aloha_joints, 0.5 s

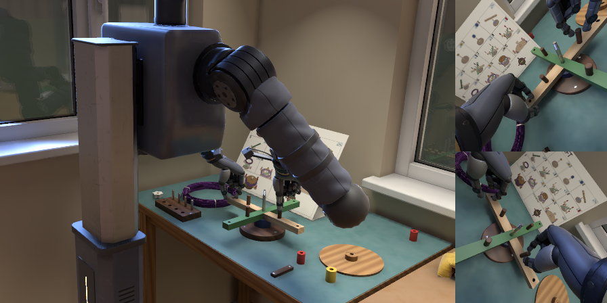R joints 30 33 -66 118 19 -71 38, 411 -36 107, -2 -3 -100, 83 56 -3, 6, tips 15 31 125, 16 60 126, 6 45 63, -10 43 56, -22 41 51. L joints -5 35 -30 125 11 -67 27, 390 158 80, -1 0 -100, -96 29 1, 9, tips 15 -30 124, 15 -64 126, 7 -44 74, -10 -40 66, -22 -39 60. Torso joints 778. Base. Camera -588 -953 658, 63 73 -28, 76 -64 4
[-0.092, 0.606, -0.530, 2.179, 0.184, -1.161, 0.479, 0.10, 0.015, -0.030, 0.124, 0.015, -0.064, 0.126, 0.007, -0.044, 0.074, -0.010, -0.040, 0.066, -0.022, -0.039, 0.060, 0.523, 0.572, -1.147, 2.066, 0.335, -1.233, 0.665, 0.06, 0.015, 0.031, 0.125, 0.016, 0.060, 0.126, 0.006, 0.045, 0.063, -0.010, 0.043, 0.056, -0.022, 0.041, 0.051, 0.778, 0.000, 0.000, 0.000]

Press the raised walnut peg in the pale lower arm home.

[-0.091, 0.606, -0.530, 2.178, 0.185, -1.161, 0.479, 0.10, 0.015, -0.029, 0.124, 0.015, -0.064, 0.125, 0.006, -0.043, 0.074, -0.010, -0.040, 0.066, -0.021, -0.039, 0.059, 0.516, 0.616, -1.129, 2.156, 0.349, -1.280, 0.677, 0.10, 0.015, 0.029, 0.124, 0.015, 0.065, 0.125, 0.006, 0.044, 0.069, -0.010, 0.042, 0.064, -0.021, 0.040, 0.058, 0.778, 0.000, 0.000, 0.000]
